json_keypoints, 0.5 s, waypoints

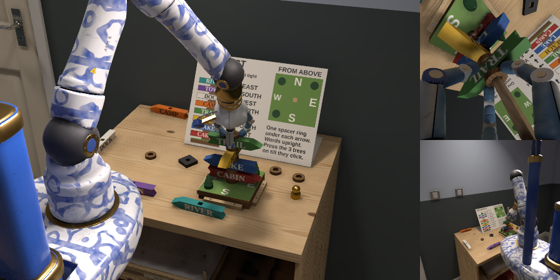R 465 -205 943, 41 10 -91, 88 23 42, 37, tips 0 -27 145, 24 12 145, -24 12 145. Base. Camera -708 -616 1666, 80 32 -51, 37 -93 -2
{"arm": {"points": [415.3, -217.4, 1051.6, 439.4, -211.8, 930.8, 489.7, -198.3, 955.1], "thumb": [0.0, -26.6, 145.4], "index": [23.7, 11.9, 145.3], "middle": [-24.2, 12.2, 145.5]}, "base": [0.0, 0.0, 0.000]}

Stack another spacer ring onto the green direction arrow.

{"arm": {"points": [415.7, -217.2, 1051.1, 433.3, -213.3, 927.1, 496.5, -196.4, 957.6], "thumb": [0.0, -32.3, 146.6], "index": [30.5, 18.3, 147.2], "middle": [-29.2, 16.4, 146.3]}, "base": [-0.1, 0.0, 0.000]}
